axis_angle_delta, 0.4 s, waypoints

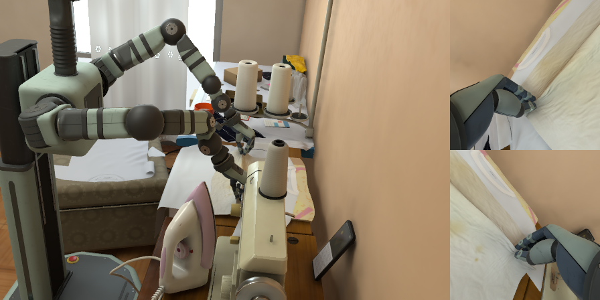R 597 -75 51, 1 1 -100, 100 -3 1, 0, tips 12 33 105, 21 43 105, 5 44 105, -8 36 47. L 596 224 51, 1 0 -100, -100 3 -1, 0, tips 13 -30 105, 20 -40 105, 4 -40 105, -9 -36 47. Camera 608 -1264 811, -5 89 -45, 99 9 6

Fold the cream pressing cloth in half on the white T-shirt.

right position: 2.3 0.6 4.8; gripper: 0.0; thumb: 0.2 1.4 -0.5; index: -0.2 -0.7 -0.2; middle: 0.0 -0.5 -0.2; ring: 0.0 0.0 0.0
left position: 2.2 0.6 4.8; rotation: 0.34 -0.93 0.12 0.1; gripper: 0.1; thumb: 0.1 -1.3 -0.5; index: -0.2 0.5 -0.2; middle: 0.0 0.6 -0.4; ring: 0.0 0.0 0.0
